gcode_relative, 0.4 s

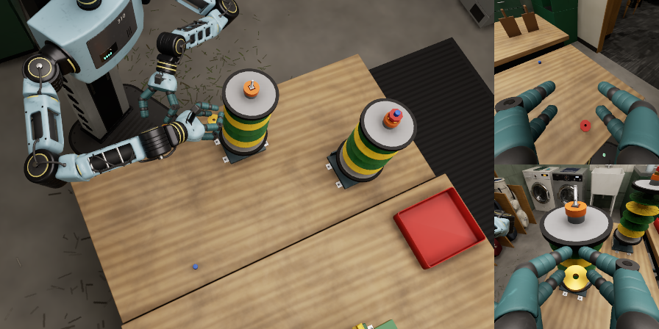R 527 -46 379, 23 87 -44, 97 -26 0, 7, tips 19 -13 129, 19 10 128, -19 21 131, -19 -24 131. L 348 -103 257, 32 -81 -50, -93 -37 0, 53, tips 19 35 131, 19 -35 131, -19 -35 131, -19 35 131. Base. Camera 868 -558 1589, -14 34 -93, 82 57 8

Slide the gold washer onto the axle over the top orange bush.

T1 G91 G1 X18.4 Y57.4 Z62.7 A-0.2 B-0.2 C3.2 S6.6
T2 G91 G1 X-19.2 Y-11.4 Z-89.8 A-0.1 B0.3 C2.1 S53.0
